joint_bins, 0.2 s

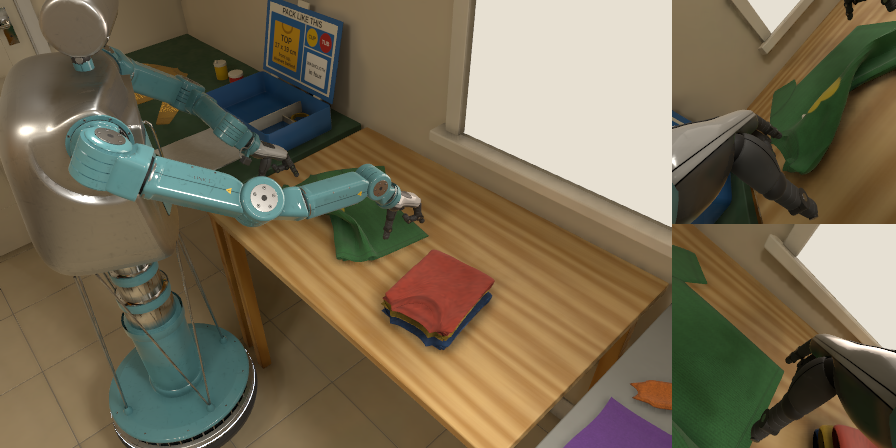R joints 62 14 -44 37 40 -45 4, 690 -221 52, 0 0 -100, 99 16 0, 67, tips 15 -9 124, 15 103 125, 6 43 75. L joints 52 30 -78 114 13 -92 86, 444 98 74, 0 0 -100, -99 -16 0, 70, tips 15 11 123, 15 -105 124, 6 -44 74. Torso joints 319. Base. Camera 196 -1210 989, 23 73 -64, 93 -35 -7

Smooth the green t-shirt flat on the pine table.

128 127 128 127 128 129 128 170 128 130 129 128 127 129 128 128 128 137 129 129 116 138 138 123 177 128 127 128 129 129 128 128 128 128 128 128 128 128
